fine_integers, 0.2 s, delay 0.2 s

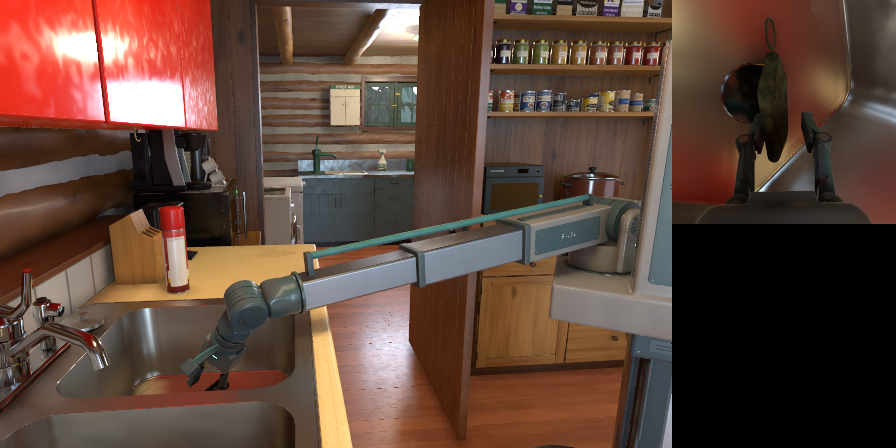R 751 752 796, 50 4 -87, 86 7 50, 45. Base. Camera 133 1309 1300, 47 -86 -20, -88 -48 0
75120,75204,79620,18582,20085,5377,4488,0,0,0

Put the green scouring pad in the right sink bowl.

71647,74983,83876,18586,20083,5374,7695,4,2,0
